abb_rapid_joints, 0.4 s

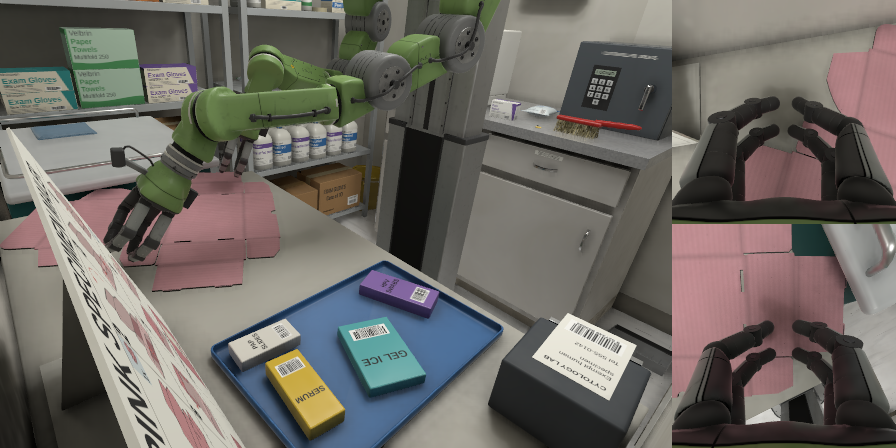R joints -12 -39 59 85 132 107 -86, 447 -180 928, 33 -17 -93, -46 -89 0, 19, tips 18 -18 145, 18 17 145, -18 17 145, -18 -18 145. L joints -10 24 32 32 163 56 -106, 764 81 935, 64 -9 -77, -19 -98 -5, 12, tips 18 16 145, 18 -13 144, -18 -13 144, -18 13 144. Torso joints 807. Base. Camera 874 708 1279, -59 -67 -46, -77 64 5
T_ROB_R: MoveAbsJ [-12.1,-39.4,59.4,85.1,132.3,106.8,-85.8], vmax, fine, tool0;
T_ROB_R: g_MoveTo 18.8;
T_ROB_R: Set_thumb [18.4,-17.9,145.2];
T_ROB_R: Set_index [18.4,17.0,145.2];
T_ROB_R: Set_middle [-18.4,17.0,145.2];
T_ROB_R: Set_ring [-18.4,-18.0,144.9];
T_ROB_L: MoveAbsJ [-10.3,23.6,32.4,32.3,162.8,56.3,-106.0], vmax, fine, tool0;
T_ROB_L: g_MoveTo 12.2;
T_ROB_L: Set_thumb [18.4,15.6,144.6];
T_ROB_L: Set_index [18.4,-12.5,143.7];
T_ROB_L: Set_middle [-18.4,-12.5,143.7];
T_ROB_L: Set_ring [-18.4,12.5,143.7];
Set_torso [807.2];
Set_base [0.0,0.0,0.0];

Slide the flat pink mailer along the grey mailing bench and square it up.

T_ROB_R: MoveAbsJ [-12.0,-38.6,56.2,84.5,134.1,102.6,-83.1], vmax, fine, tool0;
T_ROB_R: g_MoveTo 24.5;
T_ROB_R: Set_thumb [18.4,-20.4,147.1];
T_ROB_R: Set_index [18.4,20.4,146.8];
T_ROB_R: Set_middle [-18.4,20.4,146.8];
T_ROB_R: Set_ring [-18.4,-20.0,147.4];
T_ROB_L: MoveAbsJ [-9.4,27.3,24.3,32.2,165.2,49.8,-105.0], vmax, fine, tool0;
T_ROB_L: g_MoveTo 25.0;
T_ROB_L: Set_thumb [18.4,20.4,146.7];
T_ROB_L: Set_index [18.4,-20.7,146.4];
T_ROB_L: Set_middle [-18.4,-20.7,146.4];
T_ROB_L: Set_ring [-18.4,20.7,146.4];
Set_base [-0.1,0.1,0.0];
